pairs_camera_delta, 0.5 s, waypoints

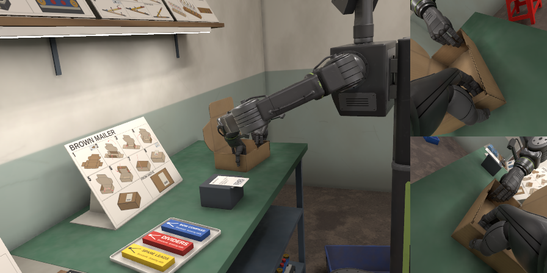R 263 47 1693, 9 96 25, -56 26 -79, 4, tips 12 27 104, 18 44 102, 4 44 101, -9 37 46, -19 35 43. L 147 110 1531, 3 99 12, -44 12 -89, 29, tips 12 -18 103, 17 -59 105, 4 -62 104, -10 -61 102, -23 -63 92. Base. Camera 517, -9 -97 -24

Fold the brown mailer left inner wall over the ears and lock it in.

R: position x=+4 y=+11 z=+3 rotation rx=-1.2 ry=+0.6 rz=-0.4 grip=-4 thumb thumb_x=+5 thumb_y=+36 thumb_z=-19 index index_x=-1 index_y=-8 index_z=-4 middle middle_x=+1 middle_y=-7 middle_z=-4 ring ring_x=+0 ring_y=+0 ring_z=+1 little little_x=+1 little_y=+0 little_z=+1 | L: position x=+0 y=+3 z=+2 rotation rx=+0.0 ry=+0.0 rz=-0.2 grip=-14 thumb thumb_x=+3 thumb_y=-17 thumb_z=-4 index index_x=+0 index_y=+5 index_z=-1 middle middle_x=+0 middle_y=+1 middle_z=-1 ring ring_x=+0 ring_y=+2 ring_z=+0 little little_x=+0 little_y=-1 little_z=+0 | base forward=+0 left=+0 turn_left=+0.0
